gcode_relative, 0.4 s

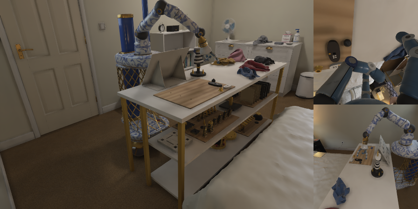R 565 266 911, 12 37 -92, 31 87 39, 99, tips 0 26 97, 63 36 146, -63 37 147. Base. Camera 1458 -1053 1249, -70 59 -40, 66 75 -5

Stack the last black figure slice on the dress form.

G91 G1 X39.0 Y-34.2 Z-38.5 A0.2 B-0.1 C-39.0 S99.6
M100 (thumb) 0.0 1.3 2.0
